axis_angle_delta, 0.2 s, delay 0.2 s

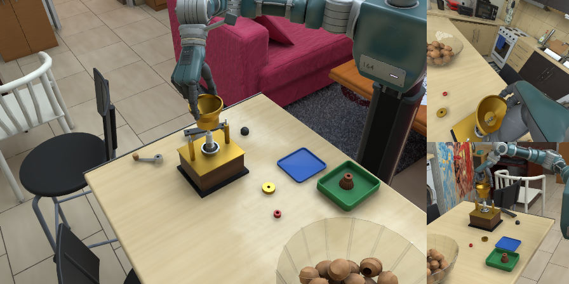R 570 -182 242, -11 24 -96, 92 39 -1, 55, tips 14 -1 125, 15 93 126, 7 45 63, -10 43 56, -22 42 51. Camera 1013 424 796, -45 -59 -67, -76 65 -7

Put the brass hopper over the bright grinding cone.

position: -0.1 0.0 -6.2; gripper: 4.0; thumb: 0.1 2.0 0.1; index: 0.1 -2.0 0.1; middle: 0.0 0.0 0.0; ring: 0.0 0.0 0.0; little: 0.0 0.0 0.0
